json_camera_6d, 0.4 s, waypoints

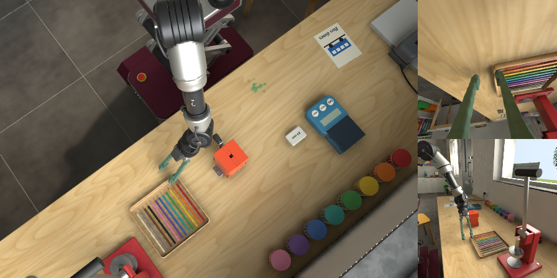R -137 113 1275, -44 53 73, 61 77 -19, 38. Camera 1294, 0 -24 -97
{"arm": {"position": [-0.137, 0.113, 1.275], "rotation": [0.660, -0.364, 0.657, 0.612, 0.768, -0.189], "gripper": 0.038}}

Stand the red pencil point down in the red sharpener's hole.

{"arm": {"position": [-0.137, 0.116, 1.286], "rotation": [0.665, -0.362, 0.653, 0.609, 0.769, -0.195], "gripper": 0.038}}
